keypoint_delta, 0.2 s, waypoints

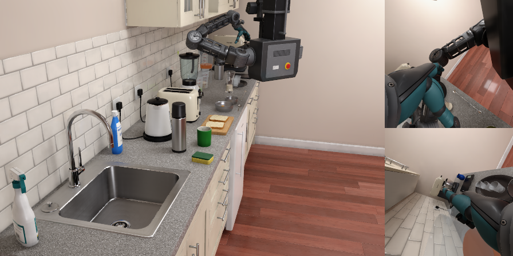R 160 516 3160, -65 -6 75, 71 27 64, 0, tips 67 95 80, 22 47 62, 5 46 57, -12 43 51. L 363 387 2829, 0 100 0, -66 0 -75, 96, tips 15 37 106, 21 -129 107, 4 -131 108, -12 -131 105. Base. Camera 1733, 0 35 94, 100 0 0

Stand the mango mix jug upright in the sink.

R500500500500499501500499500t497501500i501502497m500502496r500501497 L500500500503500504497500497t500500500i500500500m500500500r500500500 B456545478
